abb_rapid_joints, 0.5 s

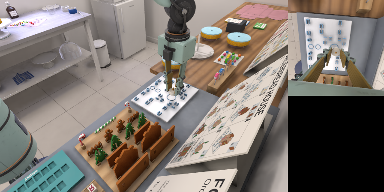R joints 39 45 89 -1 46 -36, 699 -545 980, 0 -1 -100, -5 -100 1, 36. Torso joints 160. Base. Camera 178 -879 1494, 52 53 -67, 67 -74 -6
MoveAbsJ [39.1,45.3,88.8,-0.5,46.0,-35.6], vmax, fine, tool0;
g_MoveTo 35.9;
Set_torso [159.7];
Set_base [0.0,0.0,0.0];

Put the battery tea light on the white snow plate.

MoveAbsJ [38.7,46.1,89.5,0.4,44.5,-39.4], vmax, fine, tool0;
g_MoveTo 33.5;
Set_base [0.2,0.1,0.0];
